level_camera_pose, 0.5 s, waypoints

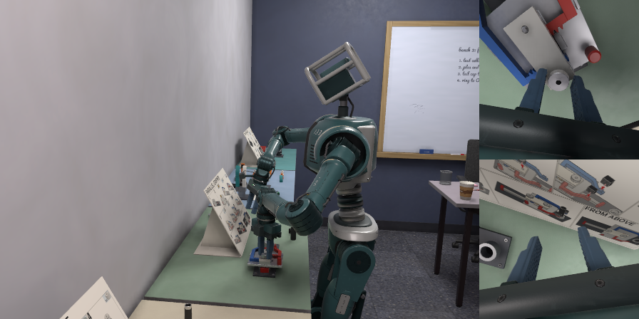R 58 577 1840, -28 96 -3, -39 -8 92, 49. L 99 627 1471, 0 100 0, 61 0 -79, 33. Base. Camera 703, 0 19 98, 100 -1 0
R514644710472596497461492592049 L525657618500600500561500421033 B500500500

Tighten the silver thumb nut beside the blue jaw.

R514644710472596496460492591049 L525657618500600501593500463000
